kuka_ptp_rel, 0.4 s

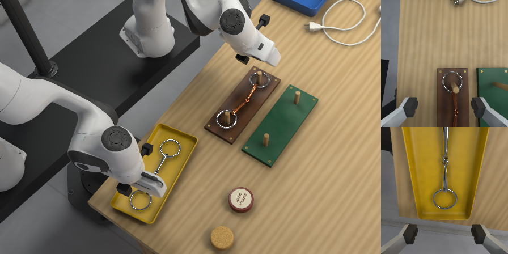R joints 6 9 21 139 -6 33 -75, 495 -128 109, 0 0 -100, 95 30 0, 80. L joints 35 -10 -39 150 -44 48 -54, 465 436 153, -4 42 -91, 99 12 1, 80. Camera 1076 -376 1418, -39 33 -86, 73 68 -7

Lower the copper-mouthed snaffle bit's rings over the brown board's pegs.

R: PTP_REL {A1 0.06, A2 -0.13, A3 0.05, A4 0.11, A5 0.01, A6 -0.02, A7 0.07}
L: PTP_REL {A1 -1.13, A2 -5.33, A3 1.16, A4 2.56, A5 -2.00, A6 3.18, A7 0.95}
